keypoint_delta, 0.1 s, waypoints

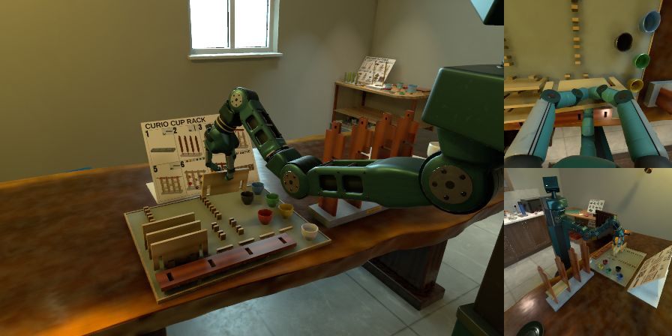R -74 426 941, 6 99 15, 100 -6 -3, 2, tips 0 -6 148, 6 3 148, -13 8 151. Base. Camera 605, 1 39 92, 100 -2 0

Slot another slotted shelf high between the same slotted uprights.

R544458531433483534478498534t500520485i473484475m534480471 B501500500
